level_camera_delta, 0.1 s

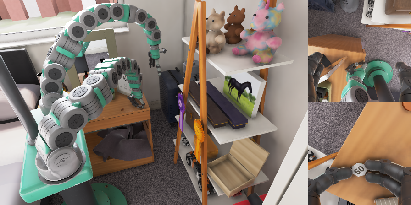R -170 880 1194, 0 100 0, -77 0 64, 19, tips 0 -20 129, 12 16 130, -12 16 130. L -27 605 1236, 0 100 0, 34 0 -94, 126, tips 0 75 145, 12 -74 147, -12 -74 147. Camera 1519, -4 58 82, 100 6 0

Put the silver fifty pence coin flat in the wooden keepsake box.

R500500500500500500485t500504499i500498499m500497499 L500500500
